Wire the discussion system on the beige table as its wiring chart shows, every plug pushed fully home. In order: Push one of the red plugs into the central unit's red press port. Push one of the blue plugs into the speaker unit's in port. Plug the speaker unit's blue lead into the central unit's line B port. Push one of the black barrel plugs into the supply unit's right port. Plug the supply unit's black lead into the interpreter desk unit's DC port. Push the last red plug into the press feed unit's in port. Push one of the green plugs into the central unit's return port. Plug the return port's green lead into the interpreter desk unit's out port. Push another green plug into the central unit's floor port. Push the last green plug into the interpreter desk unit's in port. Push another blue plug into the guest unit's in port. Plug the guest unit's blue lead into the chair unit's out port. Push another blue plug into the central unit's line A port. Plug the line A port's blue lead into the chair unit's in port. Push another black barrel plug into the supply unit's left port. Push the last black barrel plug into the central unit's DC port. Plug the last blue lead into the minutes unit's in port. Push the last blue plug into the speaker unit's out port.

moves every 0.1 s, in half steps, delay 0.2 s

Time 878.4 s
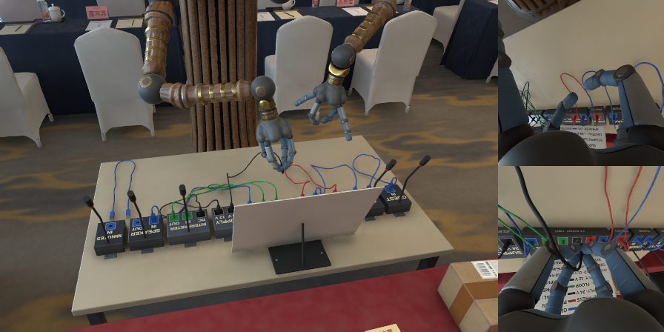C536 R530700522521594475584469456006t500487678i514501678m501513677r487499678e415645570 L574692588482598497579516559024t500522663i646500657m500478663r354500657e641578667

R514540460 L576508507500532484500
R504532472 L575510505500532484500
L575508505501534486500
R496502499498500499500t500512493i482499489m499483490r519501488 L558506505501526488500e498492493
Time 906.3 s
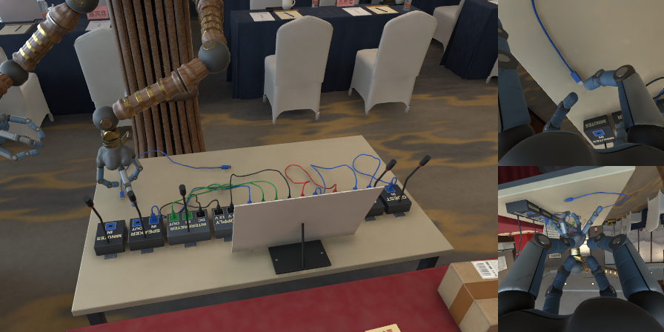C536 R312681533590543508527430566038t500471679i529500679m500529679r471500679e252657632 L382722527500600501585500552024t500521663i646500658m500478663r354500658e471614567

L494552482498516499500
L492556484500518500500
L494546488499514502500
L498536493499508502500e476520504
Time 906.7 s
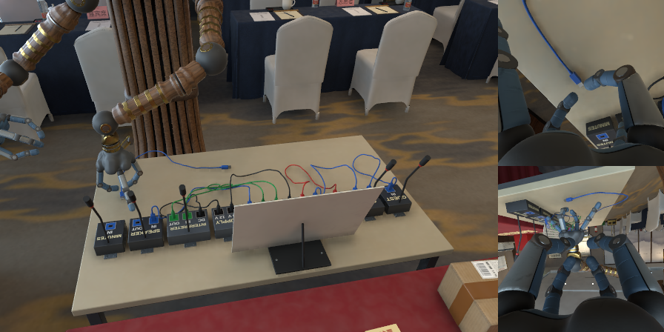C536 R312681533590543508528430566038t500471679i529500679m500529679r471500679e251657632 L381730524501600501589499545024t500521663i646500658m500478663r354500658e465619568

L500528497e479512504
L501514498497500500500
hold
L500500503
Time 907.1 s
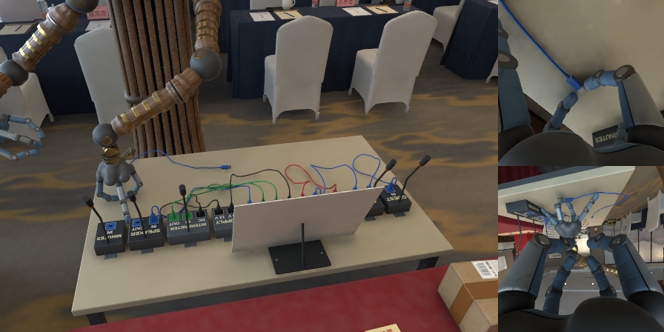C536 R312681533590543508527430566038t500471679i529500679m500529679r471500679e252657632 L380738522500600501592500540023t500521663i646500658m500478663r354500658e462622569

Lt500498500m500502500
Lt500495500m500504500
Lm500504500
Lt500496500m500504500
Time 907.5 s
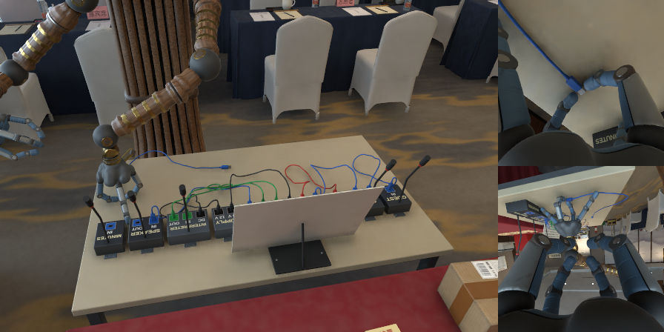C536 R312681533590543508527430566038t500471679i529500679m500529679r471500679e252657632 L380738522500600500592500540021t500520662i646500658m500479662r354500658e462622569

Lt500496501m500504501
Lt500496501m500504501
Lt500498500m500501500
Lt500495495i498500501m500509493r503500502
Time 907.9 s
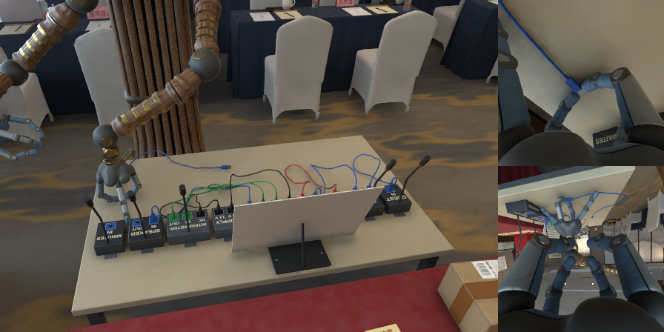C536 R312681533590543508527430566038t500471679i529500679m500529679r471500679e252657632 L380738522500600500592500540010t500514663i646500658m500484663r354500658e462622569

Lt500489490i495500504m500518485r506500505
Lt500487488i492500507m500521482r508500506
L502496501t500487489i493500505r508500506
L502482501i493500505m500520484r508500506
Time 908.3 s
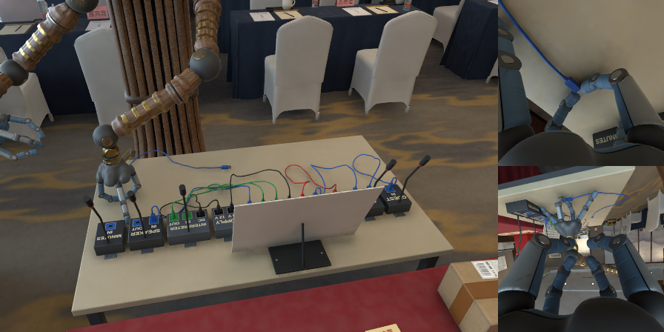C536 R312682533590543508527430566038t500471679i529500679m500529679r471500679e252657632 L380738522500600500592500540007t500512662i640500663m500486661r358500661e462622569

L503466502t500487489i493500505m500521482r508500506
L503448502t500486489i492500505m500522482r508500505
L502434501i492500505r508500505e509466489
L500418503i493500504r508500505e508456486
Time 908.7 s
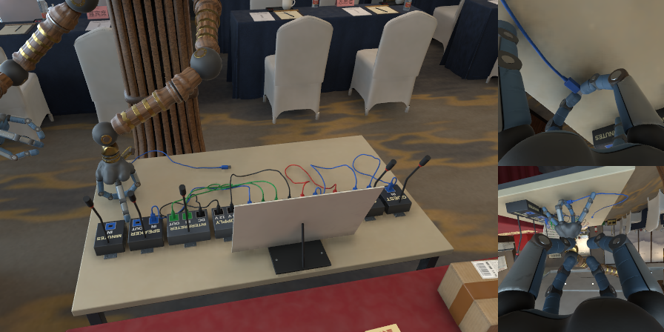C536 R312682533590543508527430566038t500471679i529500679m500529679r471500679e252657632 L380733522500600500591500540005t500512661i632500669m500487660r368500668e465619568

L500410503i494500503r508500505e514452488
L503416505502498501500i495500503r509500504e521456493
L508430509500492503500i495500502r506500503e525464497
L513448516498482506500i496500502r505500502
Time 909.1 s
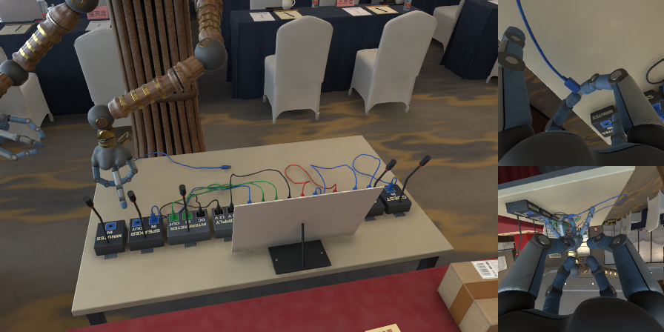C536 R312682533590543508527430566038t500471679i529500679m500529679r471500679e252657632 L380715523500600499591500541005t500512661i623500674m500487660r378500674e470608565

L517466521496472512500
L517480524496468515500i496500501
L519486525496468515500
L519488525498468516500e556508519
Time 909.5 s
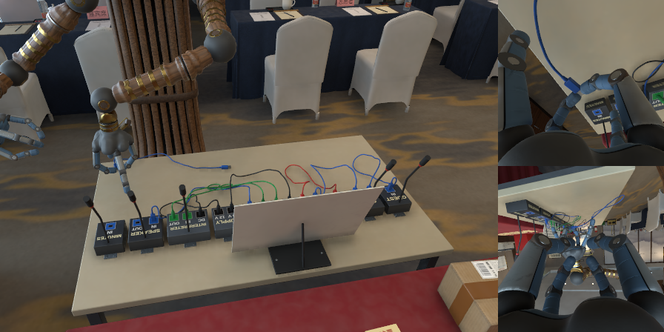C536 R312681533590543508527430566038t500471679i529500679m500529679r471500679e252657632 L382705526494600496583508555005t500512661i619500676m500487660r384500677e482605567

L520488526498470516500
L520486526499470514500
L520488526500468516500
L521488525501468518500
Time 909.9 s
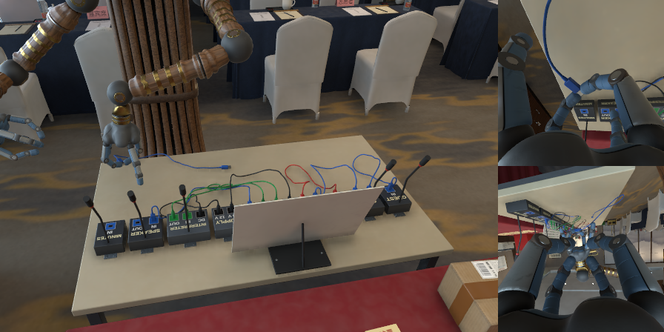C536 R312681533590543508527430566038t500471679i529500679m500529679r471500679e252657632 L386703530485598491568517571005t500512661i615500677m500487660r384500677e491606571

R508498503 L520490526501470518500
R537500511502500494500 L520488526502470517500e549520531
R569504519501500488500 L520490526502470517500
R585506521501500486500e537542511 L520490526502470517500
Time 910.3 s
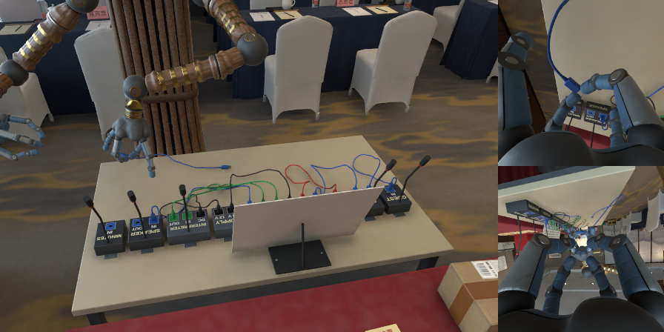C536 R312681533590543508527430566038t500471679i529500679m500529679r471500679e252657632 L390700535475596486546524585005t500512661i615500677m500487660r384500677e504612578

R585504521504500485500e537538509 L520490526502472520500
R582504522504500485500e541540509 L520488526504472521500
R585504521501500486500e544540509 L520488526505472519500
R585504521501500486500e544538509 L519488525505472519500
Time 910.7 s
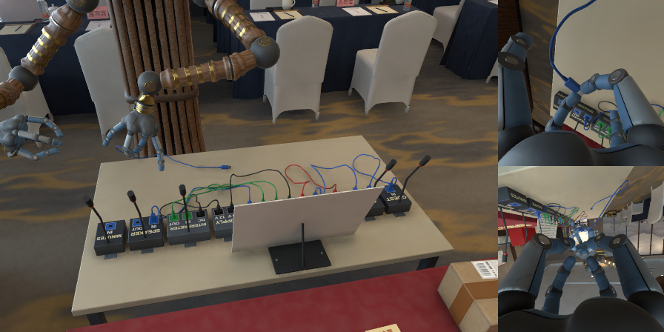C536 R329682537594534509520426564038t500471679i529500679m500529679r471500679e259665635 L393698540466592481522527594005t500512661i615500677m500487660r384500677e515618586

R582504522504500485500e547538509 L519490525507472521500
R584506523504500485500e548538510 L520490526507472521500
R585504521503500487500 L520490526507472521500
R584504523503500487500 L520490526508474522500
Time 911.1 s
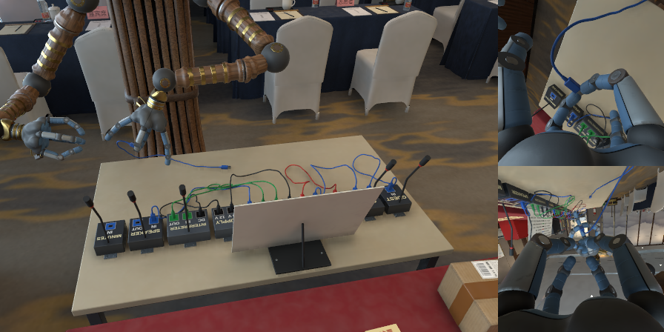C536 R348683541597523510512423563038t500471679i529500679m500529679r471500679e269674638 L397695545457587477496524597005t500512661i615500677m500487660r384500677e525628598

R582504522501500486500e554532509 L517490524510476520500
R585506521501498486500e551528507 L510492516506486512500
R578506521503500487500e548526507
R546504513503500492500
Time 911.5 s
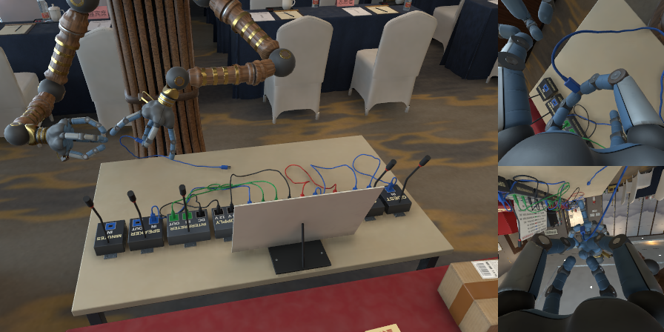C536 R367684545599512510503421561038t500471679i529500679m500529679r471500679e281682641 L401693550449581472473515595005t500512661i615500677m500487660r384500677e532638613

R513500506 Lt500485488m500521483
hold
hold
hold
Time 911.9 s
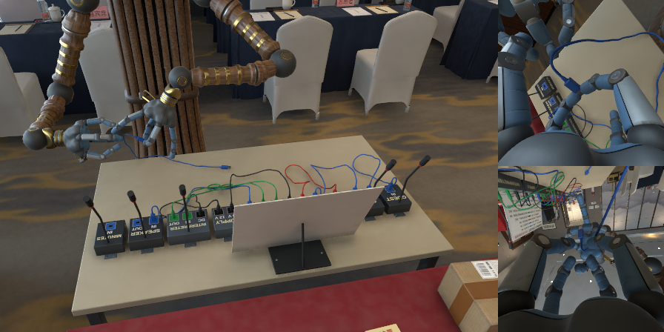C536 R378685548599505511498420560038t500471679i529500679m500529679r471500679e287686643 L402693551448581472471514595005t500511661i615500677m500487660r384500677e532639615

hold
R500490503510508503500t500495500i505500500m500505500r495500500e479490511
R499482507521516506500e451476523
R497480510525518507500e421456522
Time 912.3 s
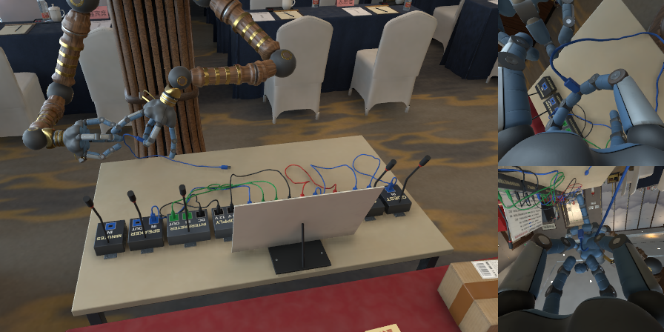C536 R378684548599506509500418557040t500470679i530500679m500530679r470500679e285685644 L402693550448581472471514595005t500511661i615500677m500487660r384500677e532639615

R500482510526520505500i503500500e406442515
R504488511528520504500e413440510
R511494511526518503500e431448507
R524500511514512501500e455462492
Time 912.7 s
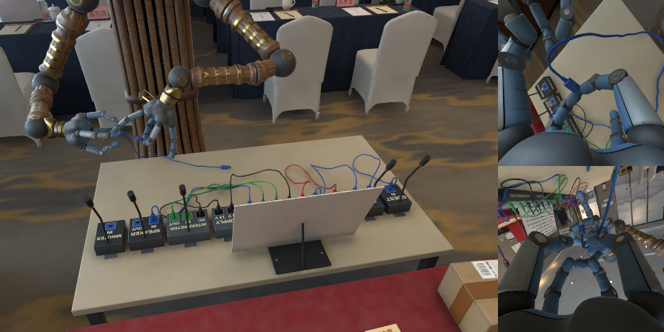C536 R378681549599510496511408539047t500467679i535500679m500533678r466500679e267674648 L401693551448581472471514595005t500511661i615500677m500487660r384500677e532639615

R535506507i499500499e473476479
R542510505500502500500e483482466
R545512505e485484460
R544510502i499501500e491486457
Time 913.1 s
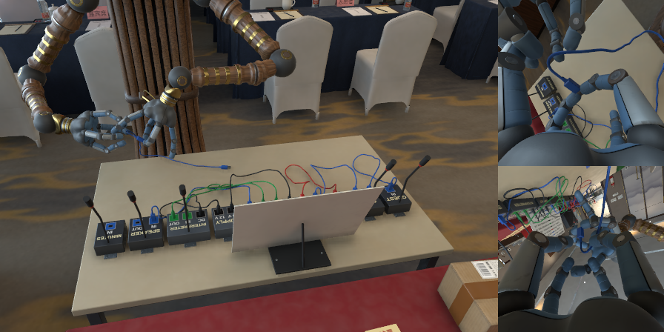C536 R385682550599511492514406532047t500466679i535500679m500533678r466500679e259667644 L401693551448581472471514595005t500511661i615500677m500487661r384500677e532639615

R541508499t500504499i498500500m500498500r502500500e501496463
R530506501i496500500m500496500r505500500 Lm500523481
R516506502t500504500
R510506503i497500501m499497500 L500498503
